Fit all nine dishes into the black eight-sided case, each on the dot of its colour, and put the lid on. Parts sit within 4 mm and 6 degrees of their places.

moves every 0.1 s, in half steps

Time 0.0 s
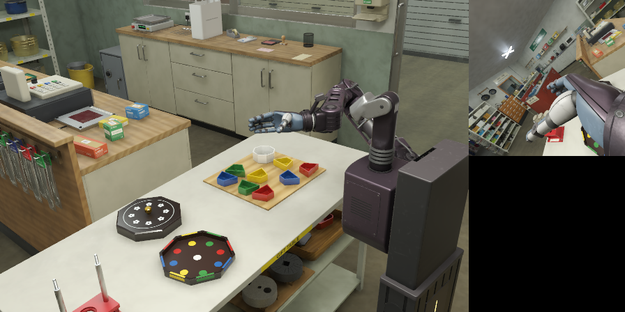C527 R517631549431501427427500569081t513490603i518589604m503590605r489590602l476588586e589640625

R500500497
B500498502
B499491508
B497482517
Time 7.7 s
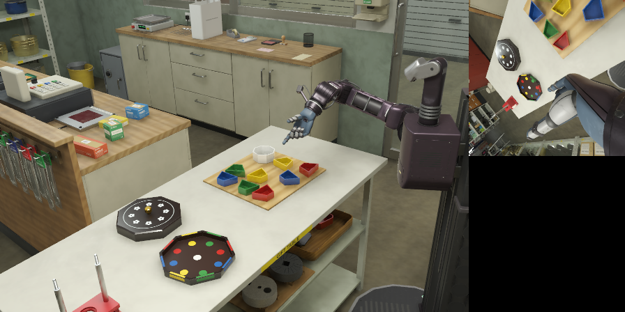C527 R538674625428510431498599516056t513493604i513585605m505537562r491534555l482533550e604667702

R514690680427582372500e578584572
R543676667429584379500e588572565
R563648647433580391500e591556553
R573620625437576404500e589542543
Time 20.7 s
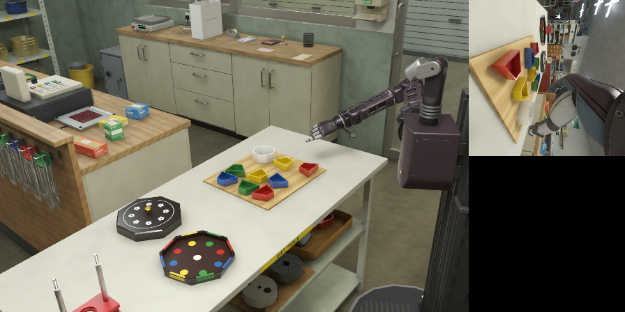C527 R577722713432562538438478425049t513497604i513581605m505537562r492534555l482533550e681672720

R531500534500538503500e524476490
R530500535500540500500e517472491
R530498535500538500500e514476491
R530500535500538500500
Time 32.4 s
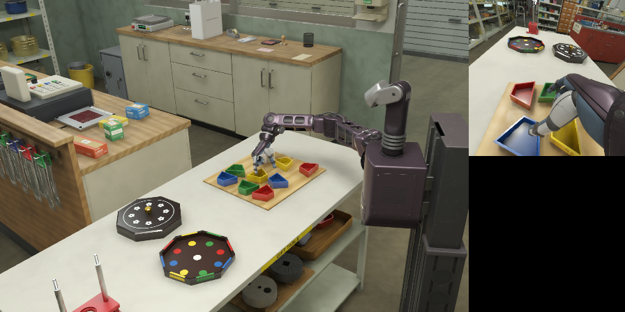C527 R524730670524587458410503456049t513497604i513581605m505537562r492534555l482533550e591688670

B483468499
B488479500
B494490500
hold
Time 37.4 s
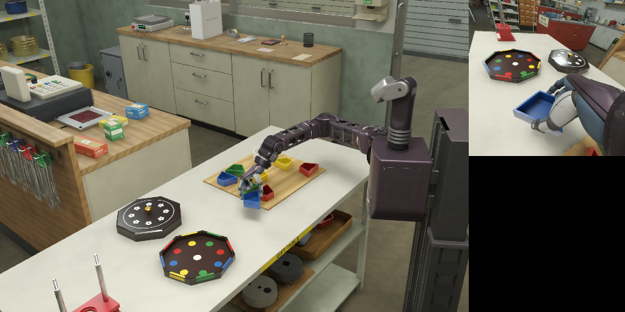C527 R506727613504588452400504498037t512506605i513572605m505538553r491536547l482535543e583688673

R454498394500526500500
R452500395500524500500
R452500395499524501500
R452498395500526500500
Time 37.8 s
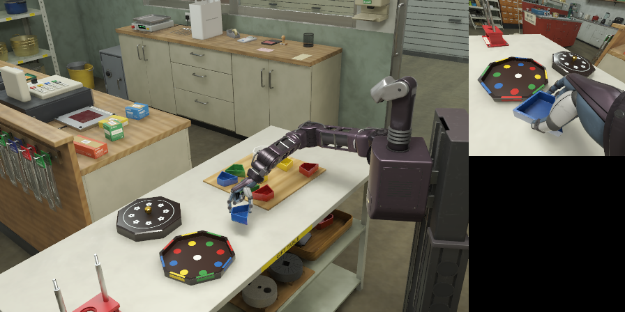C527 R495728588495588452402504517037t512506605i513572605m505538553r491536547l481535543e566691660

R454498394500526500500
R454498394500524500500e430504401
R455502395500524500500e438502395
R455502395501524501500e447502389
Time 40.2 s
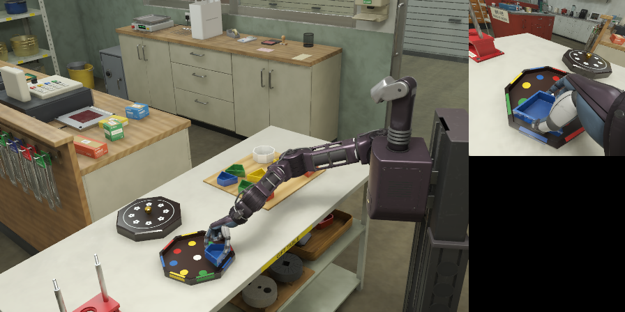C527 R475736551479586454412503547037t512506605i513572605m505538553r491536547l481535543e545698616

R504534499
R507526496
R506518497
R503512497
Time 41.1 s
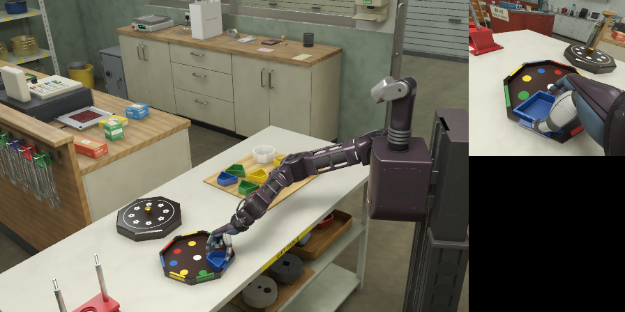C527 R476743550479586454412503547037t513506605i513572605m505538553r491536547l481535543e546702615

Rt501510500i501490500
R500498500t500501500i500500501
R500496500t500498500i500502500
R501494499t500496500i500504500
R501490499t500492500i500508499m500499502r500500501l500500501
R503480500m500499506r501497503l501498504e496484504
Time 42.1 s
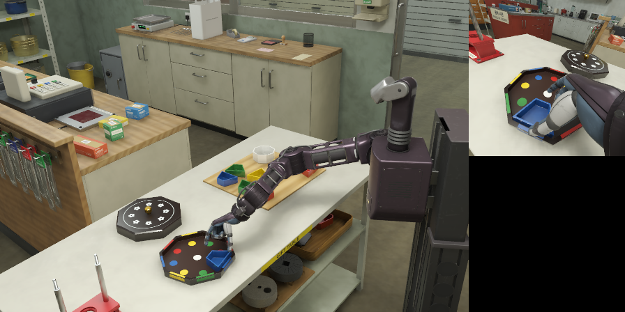C527 R478733553479586454412503547050t512497605i513582605m505536560r492534551l482533548e545696619

R542470562501502501500e514466576
R553490577r500500502l500500501e525476591
R560498589500502500500m500500501r500500502l500500501e534472596
R565498596500504497500e546474603
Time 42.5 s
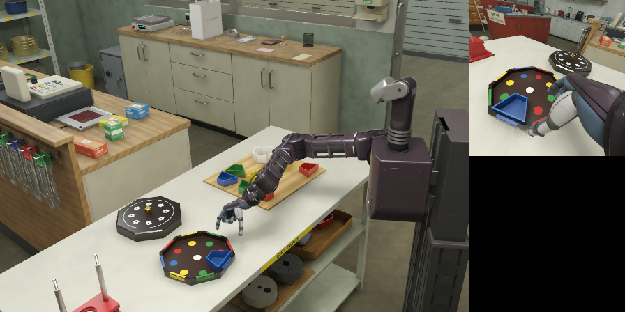C527 R488729568477586455412502548050t512497605i513582605m505537562r492533554l482533550e549690637

R566500598e555484598
R567500599501502499500r500500501e566492598
R567500599501502499500e575496592
R567500599501504499500e584496591
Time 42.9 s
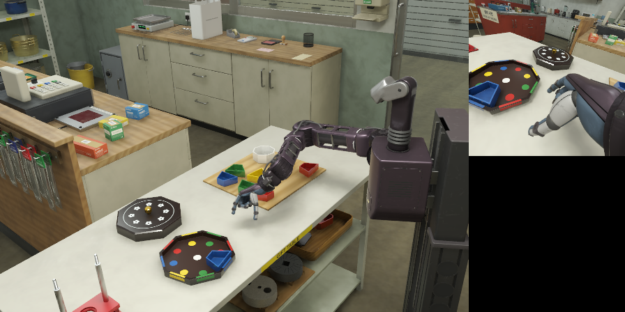C527 R501729589477587456414503550050t512497605i513582605m505537562r492533555l482533550e562687657

R566502598e590494580
R566502598501502499500e599492574
R566500598501502499500
R566500598500504500500
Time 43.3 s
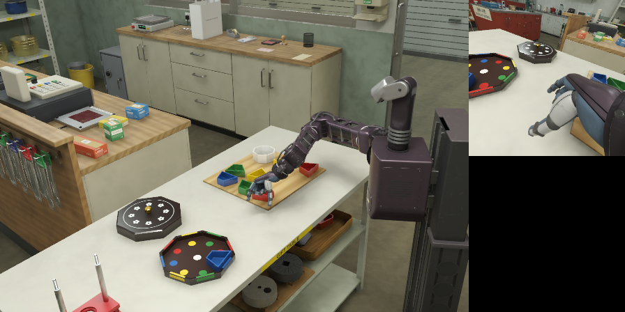C527 R513729607476587456415503552050t512497605i513582605m505537562r492533555l482533550e583686673

R566498598
R565500596501502499500
R566500598501502499500
R565498599501504499500
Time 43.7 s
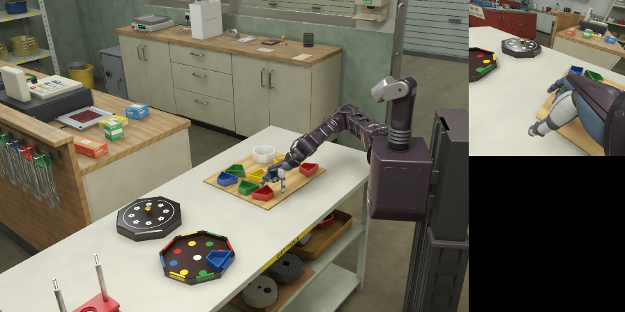C527 R528729630475587457416503554050t512497605i513582605m505537562r492533555l482533550e609683681

R565498599
R566500598500504500500
R566500598
R563500598501504499500
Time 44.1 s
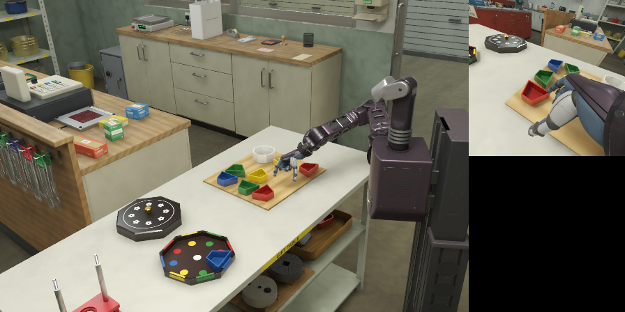C527 R542729651474587458417503556050t512497605i513582605m505537562r492533555l482533550e634679681

R565498599e589480473
R563500598501502499500e579482472
R563500598500502500500e568482472
R563500598501504499500e554484475
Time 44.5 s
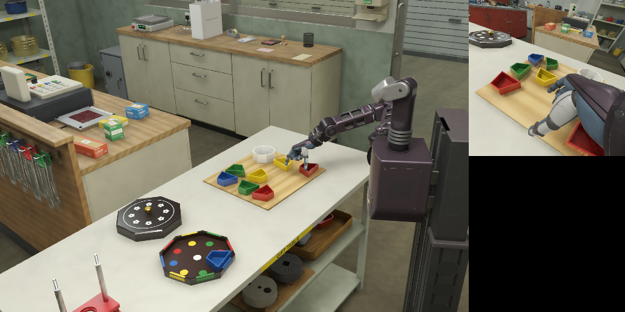C527 R553729669474587458418503557050t512497605i513582605m505537562r492533555l482533550e651674675

R563502598e541496479
R562502594501502499500
R555508584500502500500
R545512568
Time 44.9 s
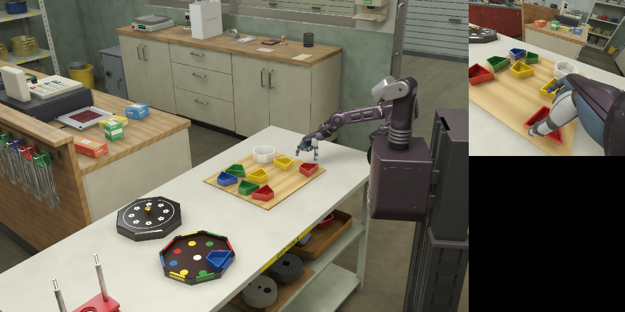C527 R566729689473587459420503559050t512497605i513582605m505537562r492533555l482533550e659675671

R530514547
R518514530501500499500
R508508514
hold
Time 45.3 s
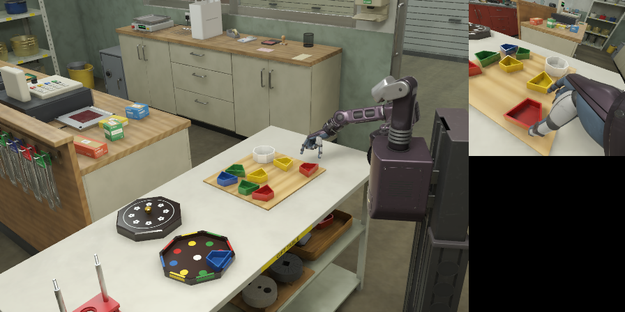C527 R573732699473587459420503560050t512497605i513582605m505537562r492533555l482533550e659677671

hold
R499500496
hold
R494510491
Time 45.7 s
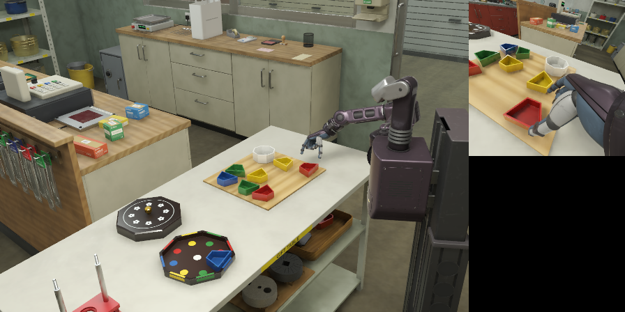C527 R573732699473587459420503560050t512497605i513582605m505537562r492533555l482533550e659677671

R490528482501502499500
R487540476
R486542477
R487534482
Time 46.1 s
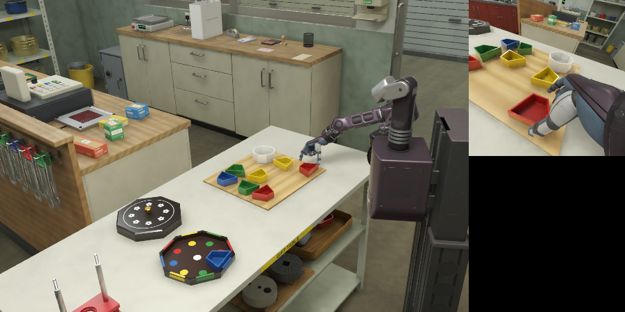C527 R571739695473588460420504561050t512497605i513582605m505537562r492533555l482533550e657677672

R490524484
R494516489
hold
hold
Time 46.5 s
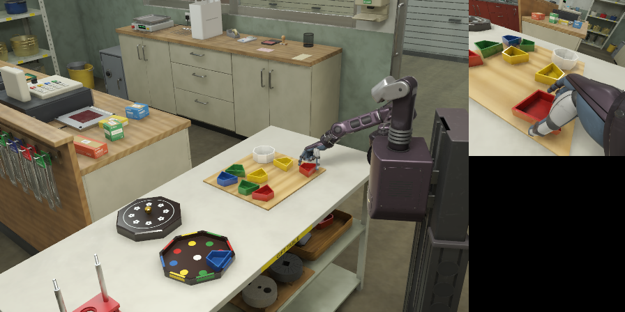C527 R569743693473588460420504560050t512497605i513582605m505537562r492533555l482533550e656677673

hold
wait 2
R496498499
R494498497
hold
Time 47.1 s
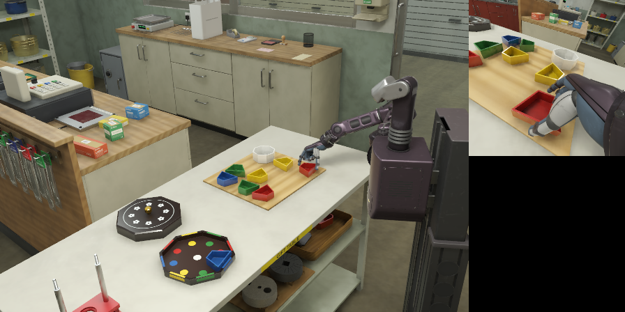C527 R569743693473588460420504561050t512497605i513582605m505537562r492533555l482533550e656677673

hold
hold
Rt500512500i500487500
hold
Rt500511500i500489500
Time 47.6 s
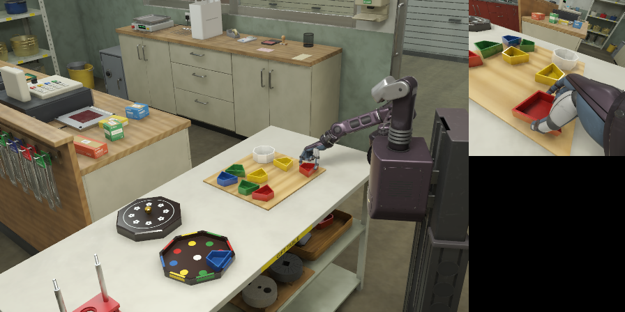C527 R569743693473588460420503560038t513504605i513573605m505537562r492533555l482533550e656677673

Rt501500500i500498500
Rt501507500i501491500m500500498r500501499l500500499
Rt501514500i501484499m500500497r500500497l501500498
R499492499t500518499i501482498
R500480497t501520499i501481498m500500497r500500498l501500498
R500460497t501520498m500500497r500500498l500500498
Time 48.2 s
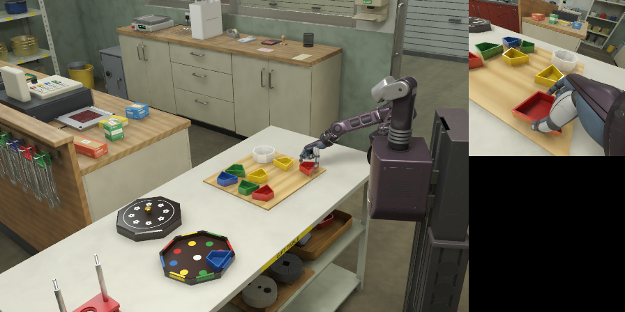C527 R569741693473588460420503560037t512505605i512571605m505537559r492534552l483533548e656676673

R497440494r500500498l500500498
R494436486499494499500m500500497r500500498l500500498
R490444476500488500500
R485454462500482500500m500500498r500500498l500501498
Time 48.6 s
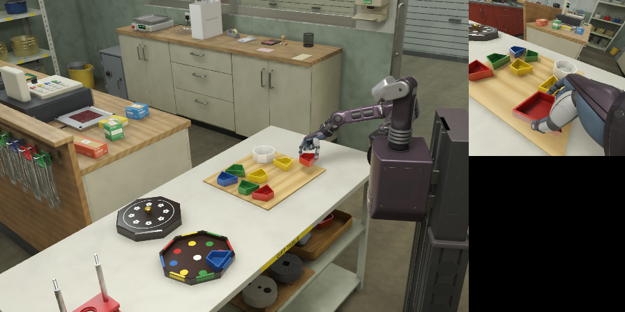C527 R568729690476588459417503556036t512505605i512571605m505537555r492533550l482533545e658674671

R479462445500476500500m500500498r500500498e499506501
R473474431500468500500e486512508
R471486422499462501500
R469496418499460501500m500501499r500501499l500501499
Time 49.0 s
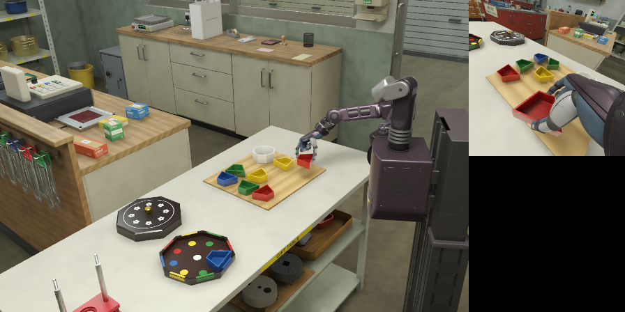C527 R564724678484588455408503539036t512505605i512571605m505537554r492533549l482534544e656675673

R469502415499460499500
R469506421499464499500
R473514431500468500500
R480520449500476500500r499501499
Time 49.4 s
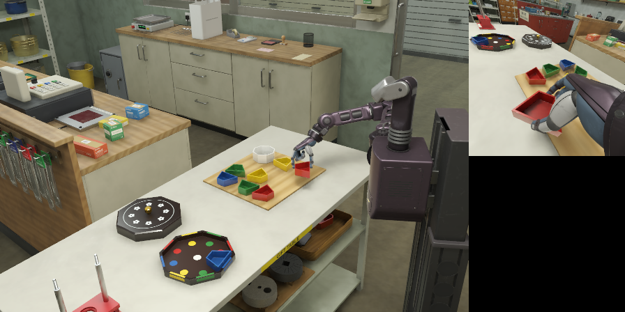C527 R558726661498588452401504512037t512505605i512571605m505538553r492534548l482535543e649676676

R487520465500484500500
R493516479500490500500
hold
hold
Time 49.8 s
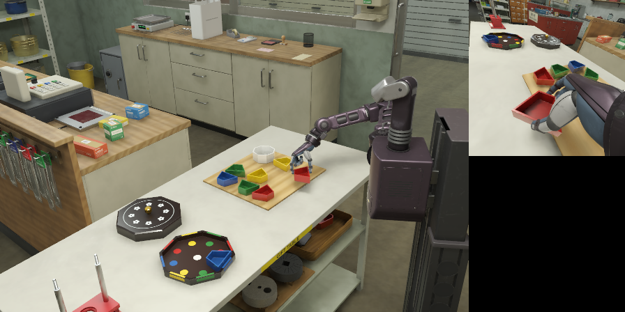C527 R557729657501588452400504505037t512505605i512571605m505538553r491535547l482535543e645677678

hold
B502504502
B507513509
B513527518
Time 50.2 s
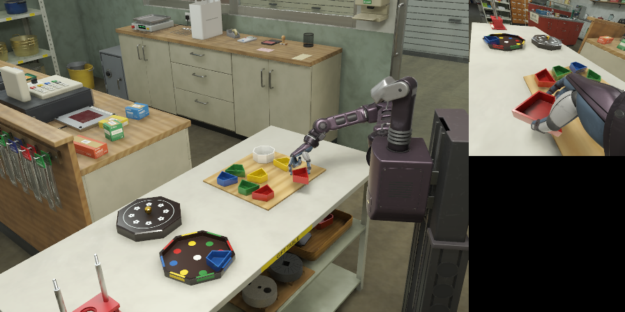C527 R554729654501587451400504504037t512505605i512571605m505538553r491535547l482535543e642677676

B519539527
B523549532
B525553535
B524552535
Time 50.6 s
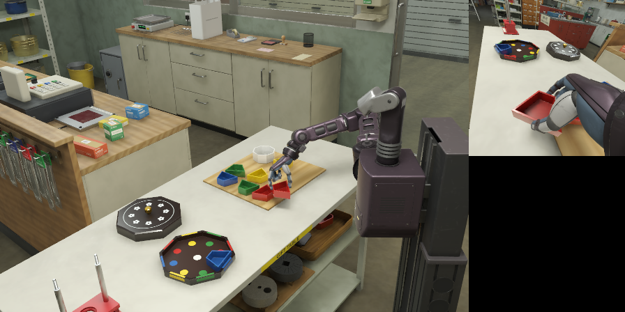C527 R531729626506588452400504494037t512505605i512571605m505538553r491535547l482535543e620677659

B521545531
B517536525
R504500502 B512524517
B506511508
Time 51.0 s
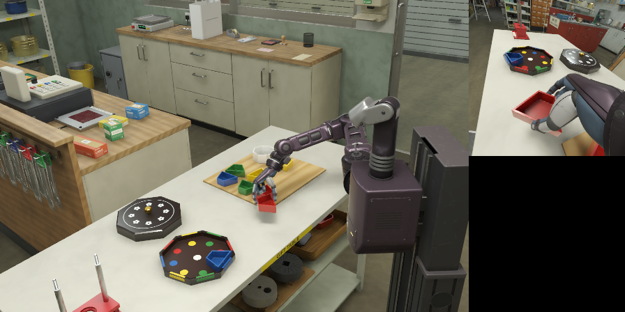C527 R518729607510588453401504488037t512505605i512571605m505538553r491535547l482535543e602677644

B507507506
B516513512
B529523522
B538532529
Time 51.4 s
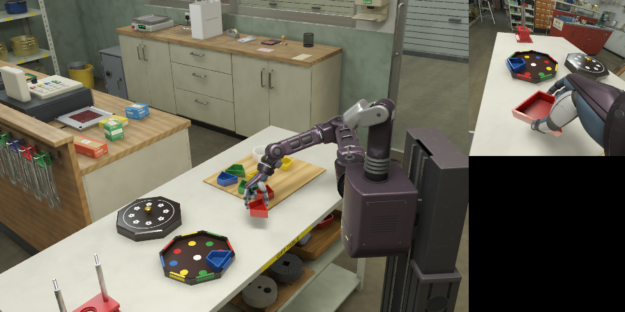C527 R507729597511587453401504483037t512505605i512571605m505538553r491535547l482535543e591677638

B543537533
B544538535
B540535532
B534529527
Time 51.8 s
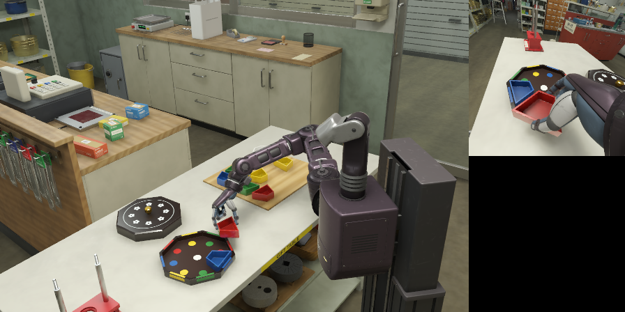C527 R481729571516588455404504473037t512505605i512571605m505538553r491535547l482535543e562677620

B525521520
B513511511
hold
hold
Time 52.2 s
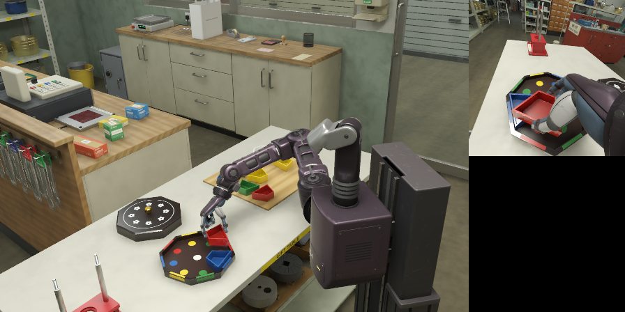C527 R475729563517588455404504471037t512505605i512571605m505538553r491535547l482535543e551677613

hold
hold
R497498493500500500500
hold
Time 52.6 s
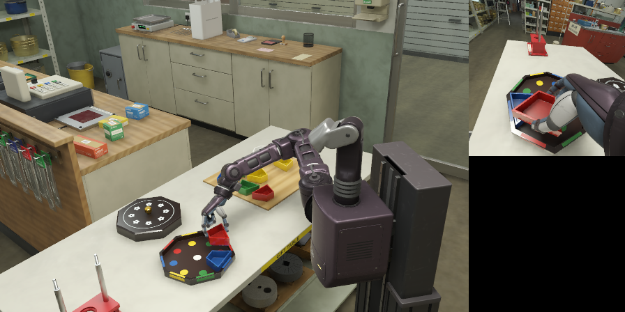C527 R476729563517588455404504471037t512505605i512571605m505538553r491535547l482535543e551677613

hold
hold
R502506504
R502514508498500501500
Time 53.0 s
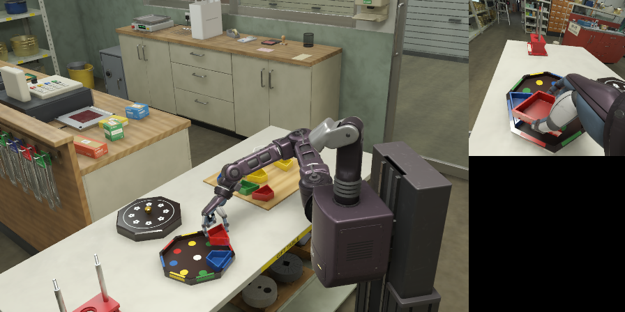C527 R476730564517587455404504471037t512505605i512571605m505538553r491535547l482535543e552677613

R502518510498502501500
R501518511498502501500
R501518506
R501518502
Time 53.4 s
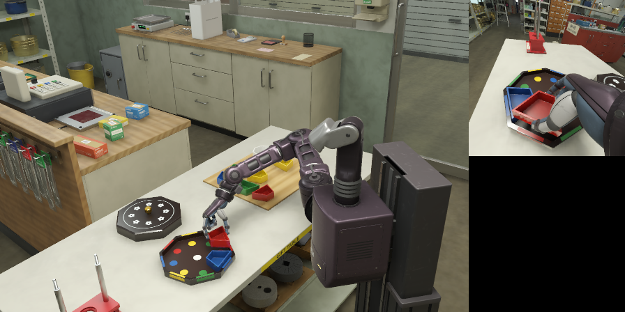C527 R476734566516587453404503472037t512505605i512571605m505538553r491535547l482535543e552677613

R501518497
R500520496
R498522496
R498524496
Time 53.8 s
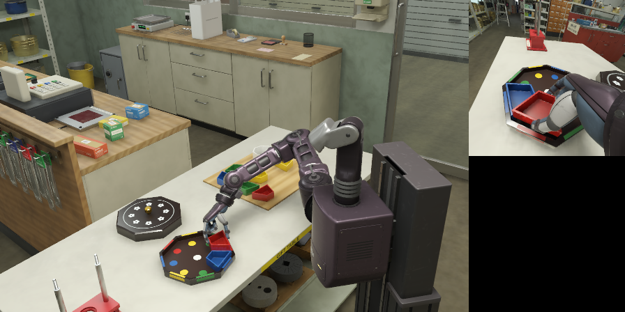C527 R476738566516587453404503472037t512505605i512571605m505538553r491535547l482535543e550678613

R503524497
R507522497
R507518497
R503512497
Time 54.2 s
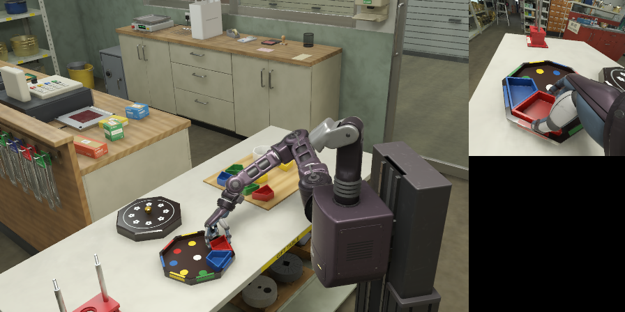C527 R477743566516587453404503472037t512505605i512571605m505538553r491535547l482535543e549678613

R501506497
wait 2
Rt500509500i501490500
R501498497t500499500i500499500
Rt500498500i500502500
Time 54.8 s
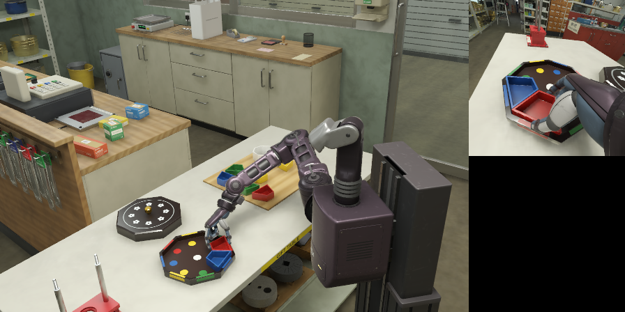C527 R477743566516587453404503472038t512504605i512572605m505538553r491535547l482535543e549678613

R501496497t500496500i500504500
R499490498t500492500i500509500m500499502r500500501l500500501
R499484498t500493500i500509500m500500505r500498503l500499503
Rt500497500i500505500m500500505r500499505
